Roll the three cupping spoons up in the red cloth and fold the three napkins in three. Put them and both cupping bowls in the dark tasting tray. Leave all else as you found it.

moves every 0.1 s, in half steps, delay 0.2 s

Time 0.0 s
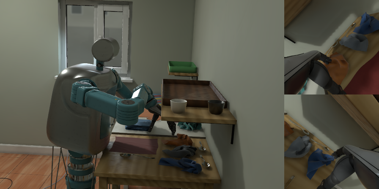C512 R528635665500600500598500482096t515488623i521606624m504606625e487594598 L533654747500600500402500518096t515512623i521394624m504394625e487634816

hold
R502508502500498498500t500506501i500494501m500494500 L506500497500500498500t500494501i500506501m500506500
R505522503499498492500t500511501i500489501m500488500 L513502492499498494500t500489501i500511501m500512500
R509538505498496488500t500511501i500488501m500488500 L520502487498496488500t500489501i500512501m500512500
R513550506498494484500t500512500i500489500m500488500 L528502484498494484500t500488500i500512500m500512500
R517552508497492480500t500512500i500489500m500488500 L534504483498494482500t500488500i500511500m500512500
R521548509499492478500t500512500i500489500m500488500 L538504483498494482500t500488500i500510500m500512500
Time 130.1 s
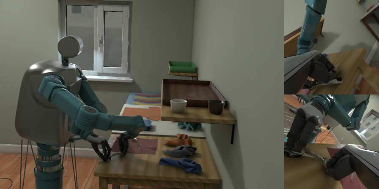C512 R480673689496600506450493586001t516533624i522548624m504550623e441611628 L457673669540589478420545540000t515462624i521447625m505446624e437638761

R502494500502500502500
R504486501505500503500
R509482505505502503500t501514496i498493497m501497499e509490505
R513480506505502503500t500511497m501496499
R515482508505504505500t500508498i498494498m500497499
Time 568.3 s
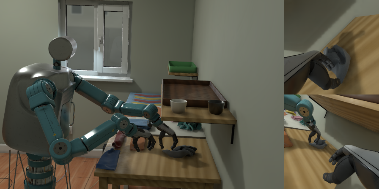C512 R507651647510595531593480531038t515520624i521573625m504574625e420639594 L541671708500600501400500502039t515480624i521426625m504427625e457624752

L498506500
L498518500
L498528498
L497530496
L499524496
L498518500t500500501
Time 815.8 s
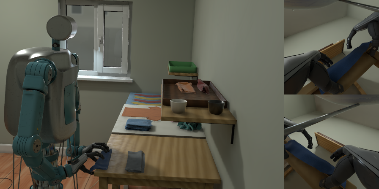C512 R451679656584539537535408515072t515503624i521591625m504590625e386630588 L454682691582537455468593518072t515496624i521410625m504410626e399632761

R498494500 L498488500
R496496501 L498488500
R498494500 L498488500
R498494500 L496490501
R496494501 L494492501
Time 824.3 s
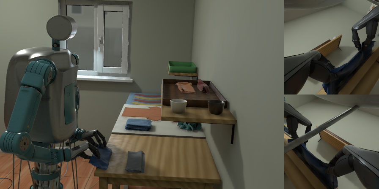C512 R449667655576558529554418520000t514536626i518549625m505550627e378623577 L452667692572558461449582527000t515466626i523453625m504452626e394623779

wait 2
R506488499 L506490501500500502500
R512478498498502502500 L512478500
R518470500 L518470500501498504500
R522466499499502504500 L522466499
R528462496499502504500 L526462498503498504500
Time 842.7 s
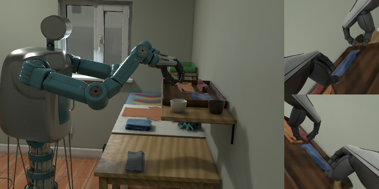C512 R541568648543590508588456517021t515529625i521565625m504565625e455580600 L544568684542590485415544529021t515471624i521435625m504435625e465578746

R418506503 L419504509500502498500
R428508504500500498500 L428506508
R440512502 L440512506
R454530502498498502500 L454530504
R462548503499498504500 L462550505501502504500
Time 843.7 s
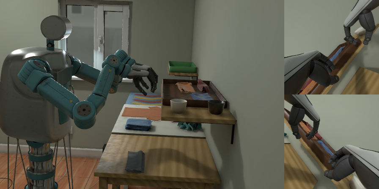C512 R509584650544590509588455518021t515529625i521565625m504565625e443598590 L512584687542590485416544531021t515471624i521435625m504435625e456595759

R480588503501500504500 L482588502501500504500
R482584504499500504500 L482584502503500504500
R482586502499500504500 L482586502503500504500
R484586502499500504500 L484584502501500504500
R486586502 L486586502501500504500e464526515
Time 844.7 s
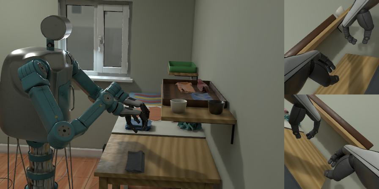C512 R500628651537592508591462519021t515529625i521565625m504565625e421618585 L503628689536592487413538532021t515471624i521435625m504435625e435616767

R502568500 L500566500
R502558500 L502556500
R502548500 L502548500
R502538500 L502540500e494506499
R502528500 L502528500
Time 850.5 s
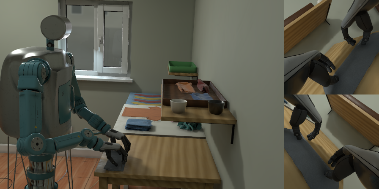C512 R477673653537593508591462519021t515529624i521565625m504565625e389630589 L479673689536593487413538532021t515471624i521435625m504435625e404630766

R474502504 L472504502
R472502504 L472504502
R472502502 L472504504t500505501
R472502502 L472504504
R472502502 L472504502
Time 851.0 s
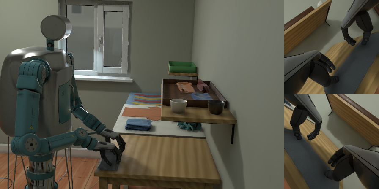C512 R470673654537593508591462519021t515529624i521565625m504565625e383630589 L473673690535593487413538532022t515472624i521435625m504435625e398630768

R472504502t501497501 L472504502t500504501
R474502502 L472504502
R478502501 L478504501
Lt500503501
hold
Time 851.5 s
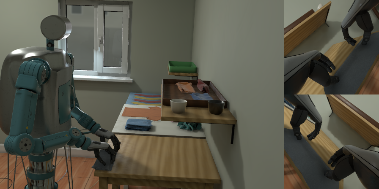C512 R462673655537593508591462519021t515529624i521565625m504565625e377630588 L465673690535593487413538532022t515472625i521435625m504435625e393629769

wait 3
R500504500
R496502501 L498504500
R492502501t500498500 L496502501
R490502501 L496502501
R490502499 L496504501
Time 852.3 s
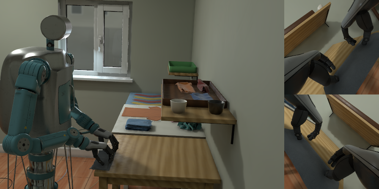C512 R461673655537593508591462519021t515529625i521565625m504565625e376629588 L464673690535593487413538532021t515471625i521435625m504435625e392629770

Lt500503500
R498502500
Rt500497501
hold
hold
R506490501500498500500t500490500i500506500m500506500 L502492500t500510500i500494500m500494500
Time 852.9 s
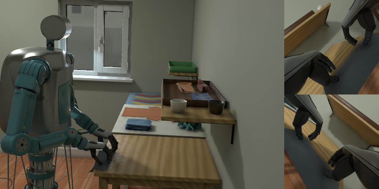C512 R459673655537593508591462519021t515529624i521565625m504565625e374629588 L463673691535593487413538532021t515471624i521435625m504435625e391629770

R512478500500498498500t500482500i500512500m500512500 L504478499498502498500t500517500i500488500m500489500
R514468502501496494500t500480499i500516500m500516500 L506466499497504494500t500519499i500484500m500485500
R510464503501496494500t500489499i500512500m500512500 L506464499497504494500t500511500i500488500m500488500
R506470501501496492500t500497500 L502472500497504492500t500503500i500493500
R498480498503496490500 L494482501497506490500
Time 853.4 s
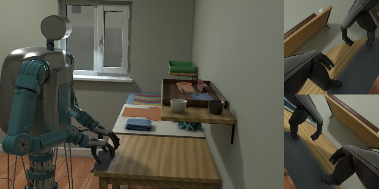C512 R461668655539592509589460520053t515511624i521579625m504579625e376629587 L463668690537592486414540533052t515489624i521422625m504422625e392629771

R482490499504496487500 L480490503494504487500
R467496496504496485500 L467494507492504485500
R453498496504496483500e446484489 L455498510494504485500e450486519
R447498497504496483500 L449498511494504485500e446482520
R445500498506496483500 L447500511494504485500e444480516
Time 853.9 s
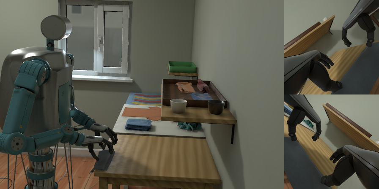C512 R457664655548587513584450522057t515510625i521583625m504583625e371627585 L459664691546587480420550534057t515489624i521417625m504417625e386627774

R449502495506496483500 L449502511492504483500e447480513
R453508494505494481500 L455508510492504483500
R461516495505494481500 L461516509491506481500
R467528496507492479500 L469528510491508479500
R471540496507492477500 L473540508489508479500
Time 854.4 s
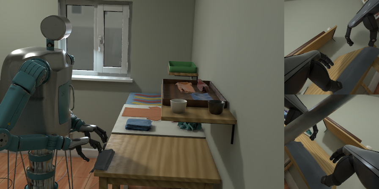C512 R445664654559578518575438523057t515510625i521583625m504583625e356622583 L448664694556578473429562533057t515489624i521417625m504417625e373622778

R481546497509494477500 L482544504489506479500
R494546497509496477500 L492546503489506477500
R504542501509496479500 L502542500487504478500
R510536503507498481500 L510536497487500482500
R515522504506504483500 L515522494492496485500
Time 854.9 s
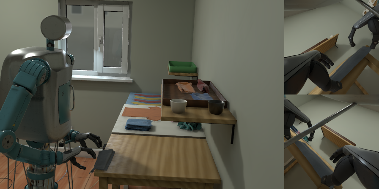C512 R439674653573563527559423522057t515510625i521583625m504583625e362623581 L442674695568564463444577531057t515489624i521417625m504417625e377623779

R517510504504508487500 L517510494494494489500
R519504503503506494500 L517504494497494492500
R516502502501506496500 L516502496497494496500
R510500499
L504500499
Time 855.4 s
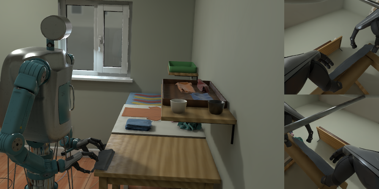C512 R444678654581551528548414516057t515510625i521583625m504583625e368628588 L446678694577550461455586523057t515489624i521417625m504417625e382628771

R500500500500500500500
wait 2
R502502500t500498500i500503500m500503500 L502500500t500503500i500497500m500497500
R504506501502500498500 L506500499500498498500
R506508501501502494500 L510500497497498496500t500502500
R506508499501502494500 L512500496497498496500
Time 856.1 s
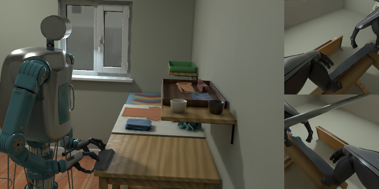C512 R445678654582550526548414516058t515510625i521583625m504584625e369629589 L447678693577550461455586522059t515490624i521416625m504417625e383629770

R506508499501502494500 L512498498499498496500
R508504501503502494500 L510498499499498496500
R510502501501502496500 L510500499497498496500
R512502500502502498500 L508500499
R512502500502502498500 L508500497500498498500
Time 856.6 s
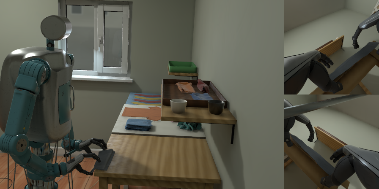C512 R446680654585545526543411513062t515509625i521585625m504586625e371631592 L450678693580547462457588520063t515492624i521414625m504414625e384630767

R512500500501502496500 L508500499500498498500
R512500500499502496500 L508502499499498496500
R512502500499502496500 L506502499497498496500
R510502501502502498500 L506500499
R508498501501502496500 L504498499500498498500
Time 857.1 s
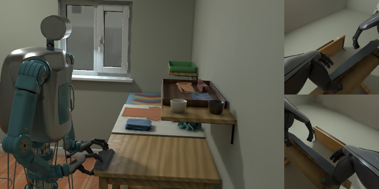C512 R450680654587542525541409512062t515509625i521585625m504586625e374632595 L453678693582545463459589518063t515492624i521414625m504414625e386631765

R506496499501502496500 L502498500499496496500
R502494500 L498498500
R498490500 L496496501500500498500
R496488501 L496494501
R494490501 L496494501
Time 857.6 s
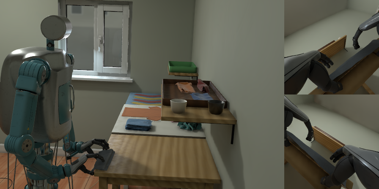C512 R452680654589539524538408510062t515509625i521585625m504586625e375632596 L453678692583542464461591516063t515492624i521414625m504414625e386631764

R492492501498500502500 L496494501
R492490501 L496494501
R494490499 L496494501500500502500
R496490501500502502500 L498492500
R498490500499502504500 L500490498501498504500
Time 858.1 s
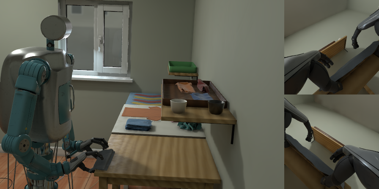C512 R450677655588541524539409511062t515509625i521585625m504586625e373631594 L452676693583542464462591517063t515492624i521414625m504414625e385631765

R500488500499502506500 L500490500
R500486500 L500490500500498502500
R500486502499502504500 L500490500502498502500
R500490502 L500492500
R500492500500500502500 L500494500500500502500
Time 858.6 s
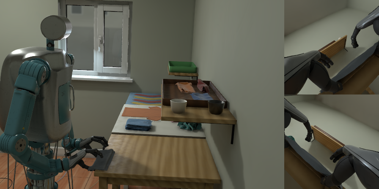C512 R449674654587544522542410511062t515509625i521585625m504586625e370630592 L452674693583544465459590517063t515492624i521414625m504414625e383630767

R502496500500500502500
hold
R500500500
hold
Ri500499500m500499500 Lt500499500i500501500m501501500
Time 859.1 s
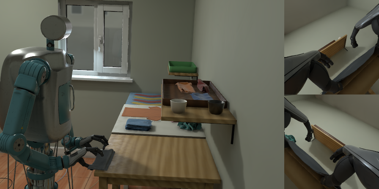C512 R450672655586546521544411511062t515509625i521585625m504586625e369629591 L452673693582545466458589517063t515492624i521414625m504414625e383630768

Rt500505500i500494500m500495500 Lt500495500i500505500m501505500
R498502500500500502500 L500502500500500502500m500505500
Ri500495500m500495500 L498502500t500495500i500505500m500505500
R498502498498500502500t500504500i500495500m500495500 L498502500503498504500t500496500i500505500m500505500
R500502498498500502500t500504500i500495500m500495500 L498502500t500496500i500505500m500505500
Rt500504500i500495500m500495500 L498502500500500502500t500496500i500505500m500505500
R498502500500500502500t500504500i500496500m500495500e491500505 L498502502500500502500t500496500i500505500m500505500
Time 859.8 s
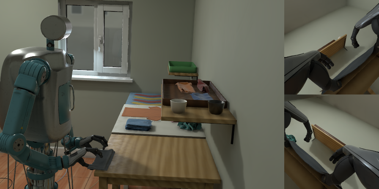C512 R449673654586547521545412511050t515514625i521578625m504579625e369629590 L452673693582547467456588517050t515486624i521421625m504421625e382629768

R498504500t500504500i500496500m500495500 Lt500496500i500505500m500505500
R498502500498502502500t500504500i500496500m500495500 L498502500500500502500t500496500i500505500m500505500
R498502498499502504500t500505500i500496500m500495500 L498502500500500502500t500496500i500505500m500505500
Rt500505500i500496500m500495500 L498502502502500502500t500496500i500505500m500505500
R498502500t500505500i500496500m500495500 L498502502502500502500t500495500i500505500m500505500
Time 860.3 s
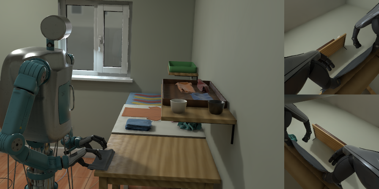C512 R449673654585548521547413512036t515520625i521571625m504571625e367629591 L451674693581548467455587518036t515480624i521429625m504429625e382629768

R498502500500500502500t500505500i500496500m500495500 L498502500501500504500t500495500i500505500m500505500
R498502500t500505500i500496500m500495500 L498502500t500495500i500505500m500505500
R500502498498500502500t500506500i500496500m500495500 L498502502500498502500t500495500i500506500m500505500
R500502498498500502500t500505500i500496500m500495500 L498504502502498502500t500495500i500506500m500505500
R498502498t500505500i500496500m500495500 Lt500495500i500506500m500505500
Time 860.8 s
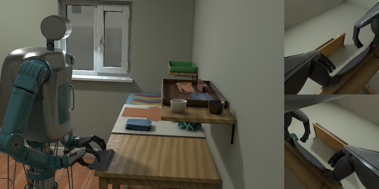C512 R448674654584551520549414511022t516527625i521565625m504563625e366629591 L451674693580551467453586518022t515474625i521437626m504437625e381629769

R498504500500500502500t499505500i500496500m500495500 L498502500500500502500t500495500i500506500m500505500
R498504500499500504500t499506500i500495500m500495500 L498502500500500502500t500495500i500506500m500505500
Rt500506500i500495500m500494500 L498502500500500502500t500495500i500506500m500505500
R498502498500502502500t500506500i500495500m500494500 L498502500500500502500t499495500i500507499m500505500
R498502498500502502500t500506500i500495500m500494500 L498502502501500504500t499494500m500505500
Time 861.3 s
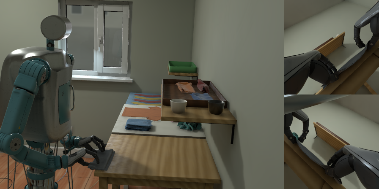C512 R448675654583553520551415512007t515535625i521558625m504555626e366629590 L450675693579552469451585519006t516466625i521446626m504445626e380629769

R498502500t500507500i500495500m500495500 L498502502t500494500m500506500
R498502500498500502500t500507499i500494499 L498502500502500502500t500495499i499504499m500503499
Rt500504498i500493498 Lt501486496i499509497m500505497
Rt501510497i500494498m501494497 Lt502478492i498514494m501508495
Rt501518494i499491496m501492496 L500502500t502475490i497517493m501509495
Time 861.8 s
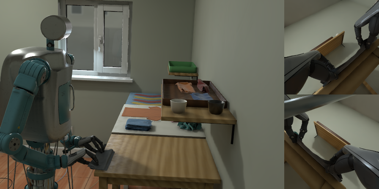C512 R447675654582554519553416512000t515539626i521553626m503551627e365628591 L450675694578554469449584519000t515464626i522450626m504450627e380628769

Rt502526490i498487494m501490494
Rt502526490i498486494
hold
hold
hold
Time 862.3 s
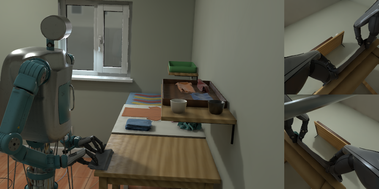C512 R447675654582555519553416513000t514539626i521552626m503550627e365628591 L450676694578554469449584520000t516464626i524451625m505450626e380628769

L500498500
R502492500500500502500 L502492500500500502500
R502482500 L504484499
R502478500500500502500 L506476499500500502500e487494508
R504476499498500502500 L506474501501500504500
R506474499499500504500 L508474501
R508476499 L510476501502500502500
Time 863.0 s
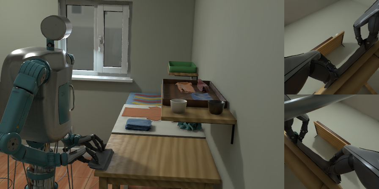C512 R448673654581555519554417512000t514540626i521552626m502550627e364628589 L450673693577556469448583520000t516464626i524451625m505450626e378628770

R510480501 L510480499
R510484501 L508484499
R506490499500500502500
L502496502
R500500498500500500500
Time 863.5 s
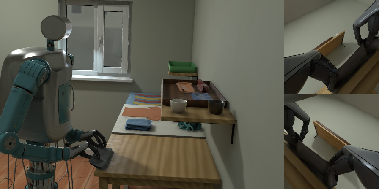C512 R450667654580557518556418513000t514540626i521552626m502550627e362626588 L452667693576557470447582521000t516464626i524451625m505450626e377626772

hold
hold
R500500500
L502498500
R506490499 L506490499500500502500
R512478500498500502500 L512478498501500504500
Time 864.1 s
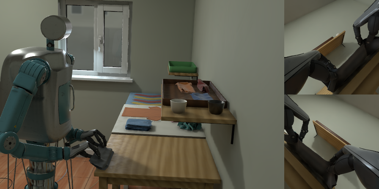C512 R450667654580558518556418513000t514540626i521552626m502550627e362626587 L453667694576557470447582521000t516464626i524451625m505450626e377626773

R518468500499500504500 L518470498
R522464499 L522464499503500504500
R530460498499500504500 L528462498503500504500
R536458497499500506500 L536458497501500506500
R544456498499500506500 L544456498501498506500
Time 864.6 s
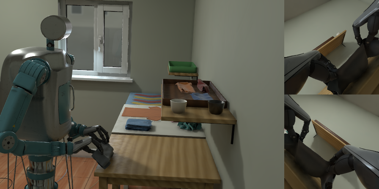C512 R454660653578560518558420513000t514540626i521552626m502550627e361626587 L457660693575560471444580522000t516464626i524451625m505450626e376626773

R550454497499500506500 L550454497503500506500
R558452496499500506500 L558454496503500508500
R562452495499500506500 L562452495503500508500
R562452495499500506500 L562452495503500508500
R560450496497500508500 L558452496503500508500
